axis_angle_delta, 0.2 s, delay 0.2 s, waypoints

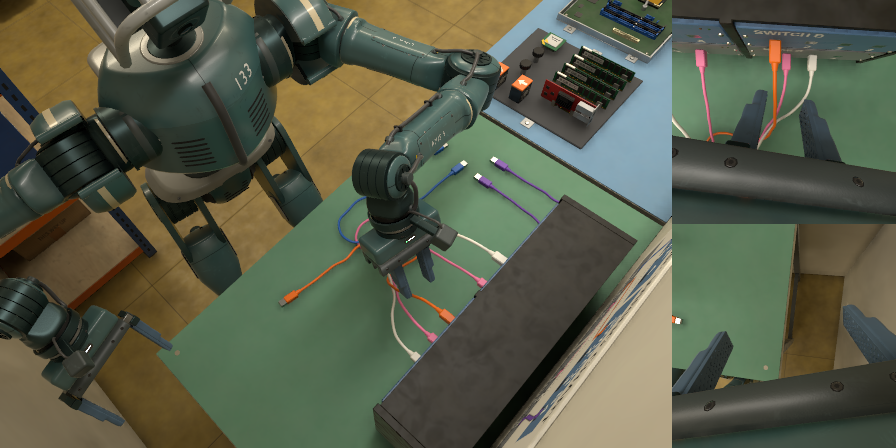R 372 -329 1031, 47 22 -85, 44 -90 0, 110. L 516 84 1044, 40 -2 -92, -4 -100 0, 34. Base. Camera 737 -155 1807, -43 23 -87, 60 79 -9

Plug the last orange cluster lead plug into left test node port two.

right position: 0.0 0.0 0.0
left position: -3.9 -1.9 0.7; rotation: -0.02 -0.14 -0.99 17.4
base: 0.1 0.0 0.0
